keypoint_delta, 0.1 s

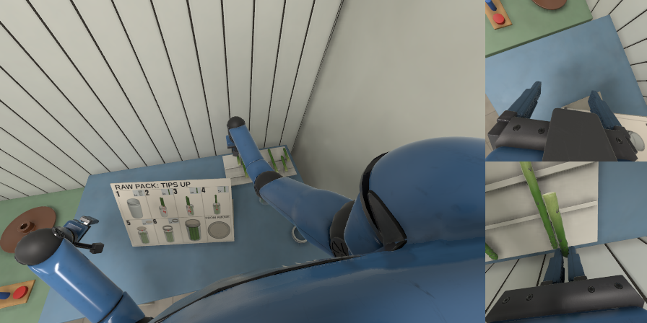R -32 755 633, -2 98 20, -98 1 -17, 13. L -536 642 169, -37 87 33, 42 -16 89, 94. Base. Camera 830, 0 80 60, 100 0 0

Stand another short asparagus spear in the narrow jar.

R504482479512495510520499516 L500500500 B500500500
